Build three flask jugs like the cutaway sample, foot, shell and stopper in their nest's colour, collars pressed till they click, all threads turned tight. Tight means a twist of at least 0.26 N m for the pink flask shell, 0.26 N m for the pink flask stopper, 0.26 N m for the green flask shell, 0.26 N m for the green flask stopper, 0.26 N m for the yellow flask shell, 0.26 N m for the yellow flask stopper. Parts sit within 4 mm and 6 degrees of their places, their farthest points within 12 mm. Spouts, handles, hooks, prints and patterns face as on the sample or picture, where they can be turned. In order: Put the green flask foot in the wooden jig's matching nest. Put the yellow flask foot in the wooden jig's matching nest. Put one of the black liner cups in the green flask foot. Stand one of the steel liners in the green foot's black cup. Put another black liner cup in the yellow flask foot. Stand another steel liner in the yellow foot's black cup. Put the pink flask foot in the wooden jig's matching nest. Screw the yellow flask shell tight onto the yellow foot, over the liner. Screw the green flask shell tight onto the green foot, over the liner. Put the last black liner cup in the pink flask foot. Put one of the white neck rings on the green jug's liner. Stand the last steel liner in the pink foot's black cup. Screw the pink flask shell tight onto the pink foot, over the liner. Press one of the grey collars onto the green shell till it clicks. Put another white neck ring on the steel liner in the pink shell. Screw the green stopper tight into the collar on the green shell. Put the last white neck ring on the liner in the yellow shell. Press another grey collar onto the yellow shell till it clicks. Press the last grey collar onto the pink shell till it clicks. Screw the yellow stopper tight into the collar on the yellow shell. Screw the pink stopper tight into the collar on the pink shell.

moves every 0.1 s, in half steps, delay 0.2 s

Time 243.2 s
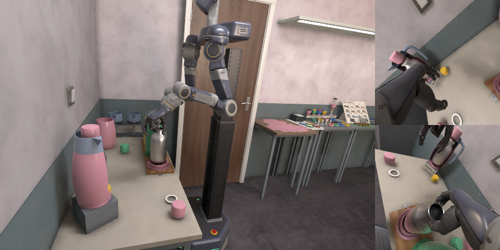C517 R466596535500600499443499418044t516517624i524577625m506575625r490543556l478542551e509557628 L468581477500600500596500527064t515493624i524414625m507414625r490460566l479461560e557553518

hold
hold
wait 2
Rt501513498i499492499m500494498
Rt500503500i500498500m500499500
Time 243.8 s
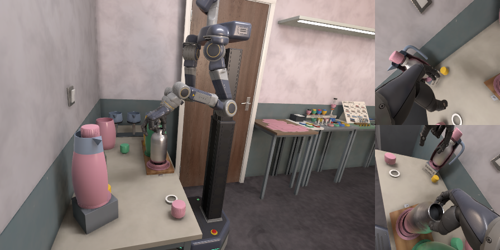C517 R466596535500600499443499418044t516517624i524577625m506575625r490543556l478542551e510557629 L467581477500600500596500527064t515493624i524414625m507414625r490460566l479461560e557553518

Rt500499500i500501500m500501500
Rt500498500i500503500m500502500
Rt500497500i500504500m500504500
Rt500495500i500505500m500506500r500500501l500500501
Rt500495500m500507500r500499502l500498503
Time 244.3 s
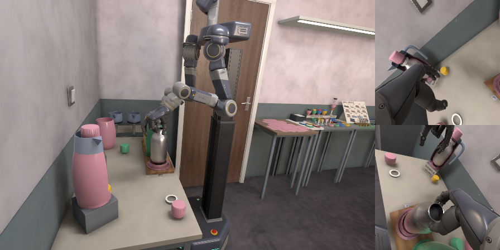C517 R466596535500600499443499418048t516515624i525579625m506577625r490543556l478542551e510557629 L467581477500600500596500527064t515493624i524414625m507414625r490460566l479461560e557553518

Ri499503500r500498506l501497504
Rr500499504l501499503
Rl501498503
Rr500500502l501498503
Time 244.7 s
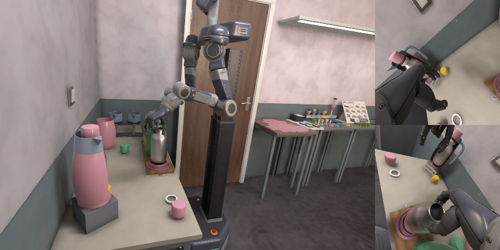C517 R466596535500600499443499418059t515510624i524584625m507584625r490541559l478540553e510557629 L467581477500600500596500527064t515493624i524414625m507414625r490460566l479461560e557553518

hold
Rr500500502l500500502
R501496502r500500502
R501494502r500500502
R501490502r500500502l500501501
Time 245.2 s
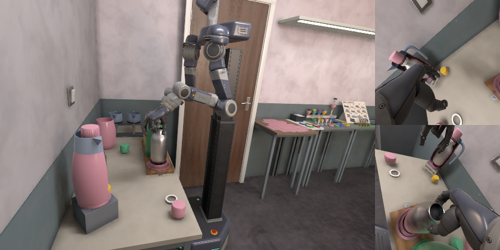C517 R466596535500600499443499418060t515509624i524584625m507584625r490541563l479538558e510557629 L467581477500600500596500527064t515493624i524414625m507414625r490460566l479461560e557553518

R502480503
R504464503r500499501l500501501
R503456501
R501464502
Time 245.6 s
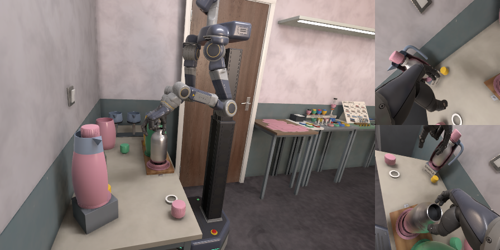C517 R466593535500600499443499418060t515509624i524584625m507584625r490541565l478539559e510557629 L467581477500600500596500527064t515493624i524414625m507414625r490460566l479461560e557553518

R501478502
R501488502
hold
hold
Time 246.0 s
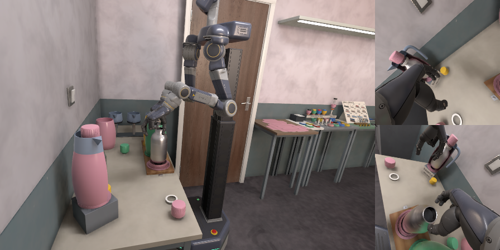C517 R466586535500600499443499418060t515509624i524584625m507585625r490540566l478539559e509557627 L467581477500600500596500527064t515493624i524414625m507414625r490460566l479461560e557553518

hold
Rt499497500i500504499m500501500
Rt499485500i500518497m500511499r499500507l501499503
Rt498470494i499530491m499524495r498513533l500502522
Rt499464487i498536485m498533490r495553548l496528543
Rt500470483i497524487m498530487r498579532l490569533
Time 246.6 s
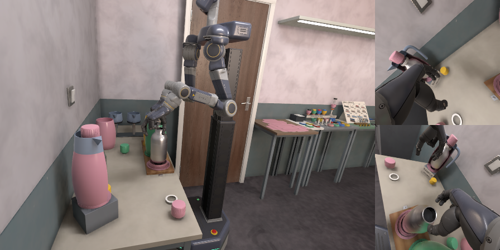C517 R466586535500600499443499418070t515504625i524591624m507588625r490540568l479539560e509557627 L467581477500600500596500527064t515493624i524414625m507414625r490460566l479461560e557553518

Rt500483487i498515490r500574504l488579502
Rt501493493m499512492l494552484
Rt501498497r501516492l500522483
Rt501501500i500500501m500500501r500501500l503504496
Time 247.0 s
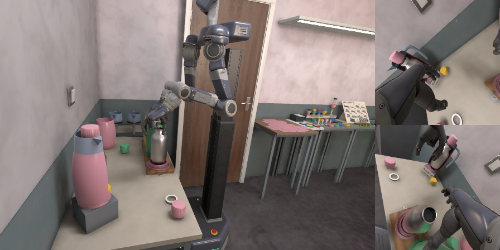C517 R466586535500600499443499418096t514465609i521626609m505624612r487614613l469602602e509557627 L467581477500600500596500527064t515493624i524414625m507414625r490460566l479461560e557553518

R493498508500502500500t500508507i500491508m500496504r500497504l503498502
R481498515500506500500t500510508m500495504l502497503
R457500526500510500500t500503503i500494504m500495504r500495504l501498503
R435500539500512500500t500502501i500497502m500495504r500495503l501498503
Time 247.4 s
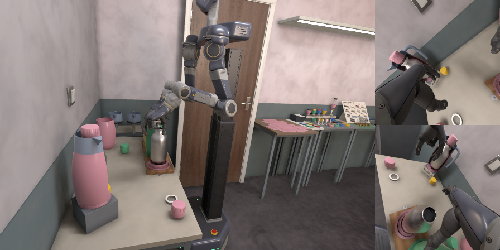C517 R465586535500600499443499418096t515466608i521627610m504627611r488627608l470621588e509557627 L467581477500600500596500527064t515493624i524414625m507414625r490460566l479461560e557553518

R420500550500514500500
R413498553500516500500t500502501
R411498554500518500500t500502502
R411500554501518502500
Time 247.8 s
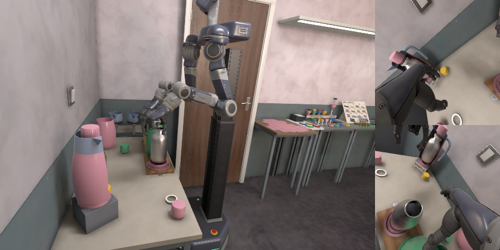C517 R452586543500600499436499423096t515471613i521620615m504621616r488621612l472617592e510557626 L467581477500600500596500527064t515493624i524414625m507414625r490460566l479461560e557553518

R411500554501516502500t500498499
R411498554500516500500t500502501i500497502m500498501
R411500554500518500500t500501500i501500500m500500501
R412500552501518502500t500500499e470496455
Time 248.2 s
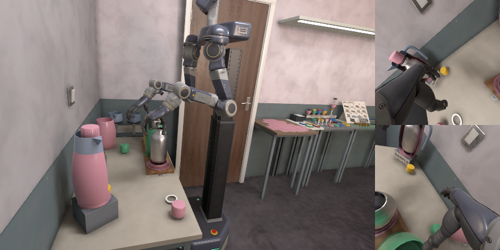C517 R432586555500600499426499432096t515473615i521619615m504621616r488621612l472617592e508557620 L467581477500600500596500527064t515493624i524414625m507414625r490460566l479461560e557553518

R412502552501516502500t500499500i500502499m500501500
R414504551500516500500
R411508554500518500500t500499500
R413510553501516502500
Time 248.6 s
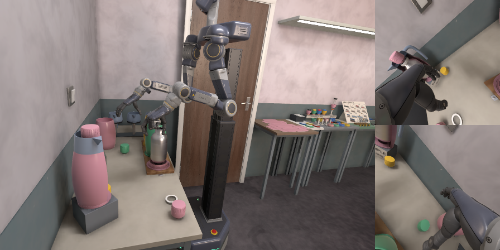C517 R412586566500600499418500442096t515475615i521619616m504621617r488621612l472617592e501556611 L467581477500600500596500527064t515493624i524414625m507414625r490460566l479461560e557553518

R415514552501516502500
R415516552501518502500
R415518552501518502500
R414522551501516502500
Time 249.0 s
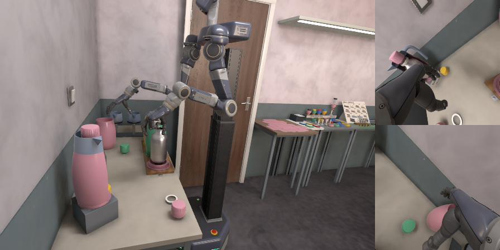C517 R392589578501600500412500453096t515474615i521620615m504621617r488621612l472617592e489553603 L467581477500600500596500527064t515493624i524414625m507414625r490460566l479461560e557553518

R414524551501516502500
R417524552501518502500
R432526543501514502500
R452530529500510500500
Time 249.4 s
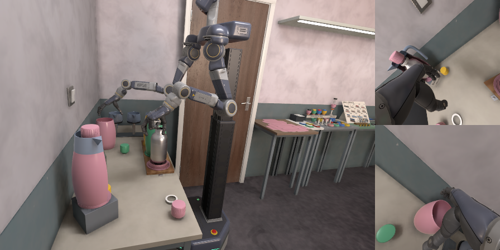C517 R372594590501600500406501465096t515474615i521620615m504621617r488621612l472617592e473546601 L467581477500600500596500527064t515493624i524414625m507414625r490460566l479461560e557553518

R475524516
R494510506499502503500
hold
hold
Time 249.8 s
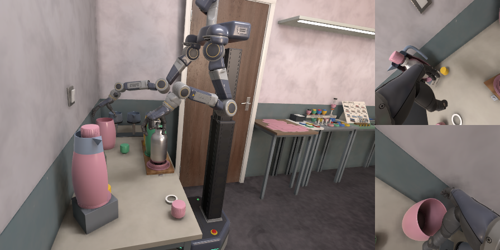C517 R361600597502600500404501473096t515474615i521620615m504621617r488621612l472617592e461540603 L467581477500600500596500527064t515493624i524414625m507414625r490460566l479461560e557553518

R502498499
hold
hold
hold
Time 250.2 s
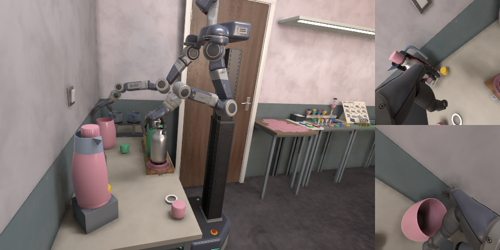C517 R361601597500600500404500473096t515474615i521620615m504621617r488621612l472617592e462540603 L468581477500600500596500527064t515493624i524414625m507414625r490460566l479461560e558553518

hold
R504498500
hold
hold
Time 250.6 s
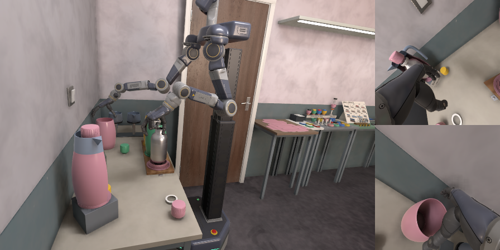C517 R360601597500600500404500473096t515474615i521620615m504621617r488621612l472617592e462540603 L467581477500600500596500527064t515493624i524414625m507414625r490460566l479461560e557553518

hold
R502508503
R501518506501500502500
R503528505
R504532503
